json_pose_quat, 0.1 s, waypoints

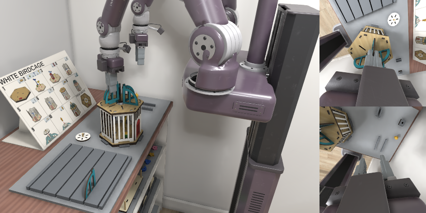R 396 -215 270, 1 0 -100, 50 -87 1, 39. L 420 29 231, -1 0 -100, 87 -50 -1, 4. Base. Camera 29 847 625, 22 -86 -46, -96 -27 4
{"right": {"position": [0.396, -0.215, 0.270], "rotation": [0.002, 0.966, 0.257, 0.004], "gripper": 0.039}, "left": {"position": [0.420, 0.029, 0.231], "rotation": [0.002, -0.866, -0.501, 0.003], "gripper": 0.004}, "base": [0.000, 0.000, 0.000]}

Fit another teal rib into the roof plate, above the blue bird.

{"right": {"rotation": [0.003, 0.965, 0.262, 0.001]}, "left": {"position": [0.420, 0.031, 0.225], "rotation": [0.003, -0.865, -0.501, 0.005], "gripper": 0.000}, "base": [0.001, -0.001, 0.000]}
